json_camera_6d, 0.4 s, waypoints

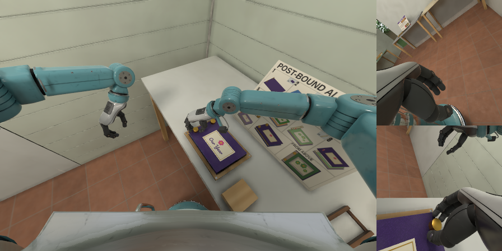R 34 18 573, 1 58 81, -95 -25 19, 28, tips 13 25 124, 24 68 125, 6 68 125. L -287 15 524, 0 59 81, 52 -69 50, 33, tips 15 -23 124, 24 -70 125, 7 -71 126. Base. Head 0 54. Camera 1362, 0 -58 -81
{"right": {"position": [0.034, 0.018, 0.573], "rotation": [-0.318, 0.772, -0.550, -0.948, -0.254, 0.192], "gripper": 0.028, "thumb": [0.013, 0.025, 0.124], "index": [0.024, 0.068, 0.125], "middle": [0.006, 0.068, 0.125]}, "left": {"position": [-0.287, 0.015, 0.524], "rotation": [-0.856, -0.418, 0.305, 0.517, -0.695, 0.500], "gripper": 0.033, "thumb": [0.015, -0.023, 0.124], "index": [0.024, -0.070, 0.125], "middle": [0.007, -0.071, 0.126]}, "base": [0.000, 0.000, 0.000], "head": [0.001, 0.948]}

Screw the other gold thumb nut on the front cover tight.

{"right": {"position": [0.034, 0.017, 0.573], "rotation": [0.370, 0.753, -0.544, -0.929, 0.301, -0.215], "gripper": 0.029, "thumb": [0.014, 0.025, 0.125], "index": [0.024, 0.069, 0.125], "middle": [0.006, 0.069, 0.126]}, "left": {"position": [-0.287, 0.015, 0.524], "rotation": [-0.856, -0.417, 0.305, 0.517, -0.695, 0.500], "gripper": 0.033, "thumb": [0.015, -0.023, 0.124], "index": [0.024, -0.070, 0.125], "middle": [0.007, -0.071, 0.126]}, "base": [0.000, 0.000, 0.000], "head": [0.002, 0.948]}
